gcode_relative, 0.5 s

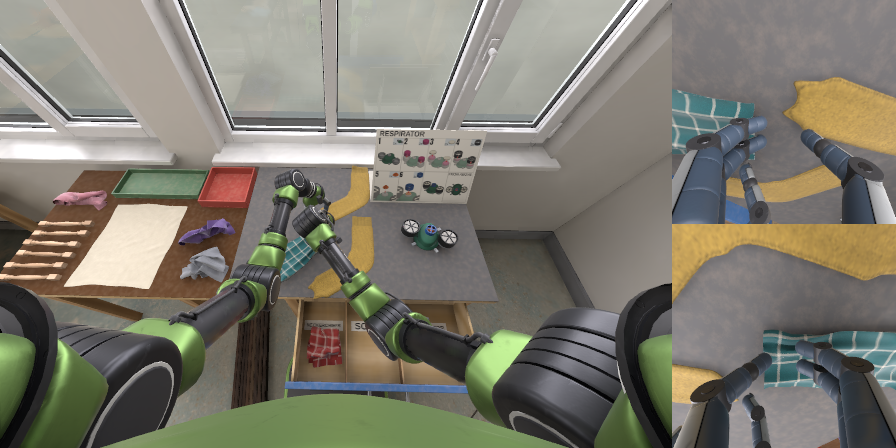R 534 62 810, 3 13 -99, -78 62 6, 25, tips 0 -22 145, 12 21 147, -12 20 147. L 640 67 809, -16 -13 -98, 69 -72 -2, 36, tips 0 27 145, 12 -27 147, -12 -26 147. Base. Head 0 57. Camera 104 1 1601, 54 0 -84, 0 -100 0

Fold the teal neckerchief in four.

T1 G91 G1 X-0.8 Y0.4 Z-17.0 A-0.1 B0.1 C0.4 S25.9
T2 G91 G1 X-30.1 Y31.2 Z-7.0 A5.1 B-3.0 C-3.1 S36.5
